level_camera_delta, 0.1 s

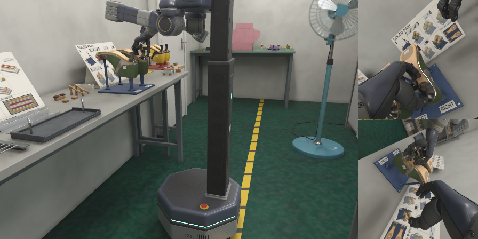R -233 79 1909, -48 86 16, -32 0 -95, 58, tips 15 10 124, 24 84 125, 7 84 126, -10 40 66, -21 39 59. L -231 145 1688, -10 99 4, 94 11 -31, 54, tips 15 -10 125, 23 -79 124, 6 -81 124, -10 -40 66, -22 -39 59. Base. Camera 1203, -1 32 95, 100 3 0

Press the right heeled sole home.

R498501502500500500501t500500500i500500500m500501500r500500500l500500500 L499518499496500495508t500499500i502488502m501494502r500500499l500500499 B500500500
